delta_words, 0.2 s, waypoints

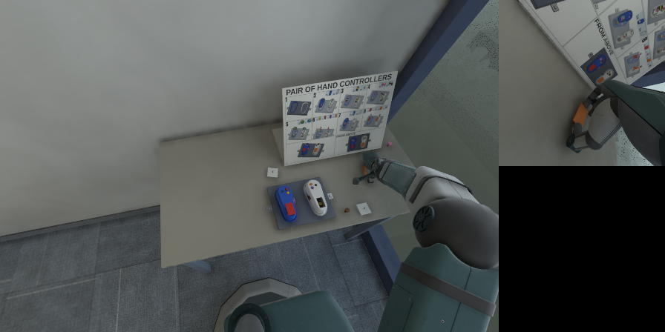R 467 764 410, 31 95 -2, 7 0 100, 23, tips 16 20 106, 17 72 107, 6 44 72. Base. Head 77 60. Camera 764, 0 87 50, 100 0 0

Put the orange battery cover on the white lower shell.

R right 0 tipaway 0 close 15t500504499i500496499m500500496 B500500500
